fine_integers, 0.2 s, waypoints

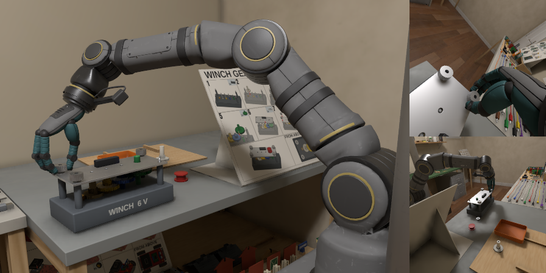R 505 272 100, 0 0 -100, 0 100 0, 16, tips 13 24 104, 20 53 105, 6 53 105. Base. Camera -160 508 290, 73 -65 -20, -67 -75 -1
50548,27153,9959,-64,-31394,23,1643,1280,2371,10441,2028,5282,10506,563,5266,10498,0,0,0

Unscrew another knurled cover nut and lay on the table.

50415,27057,10106,-8846,-30120,22,1799,1290,2437,10319,2029,5436,10493,562,5411,10500,-2,3,0
